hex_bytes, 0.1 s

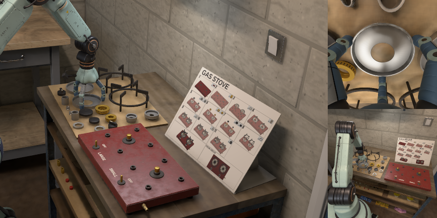R -260 963 1917, 0 100 0, 18 0 98, 117, tips 0 -67 147, 59 34 147, -57 33 147. Base. Camera 988, 3 46 89, 100 -7 0

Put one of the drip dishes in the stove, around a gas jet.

80080077E80080080047A800800800800800800800800800800800800
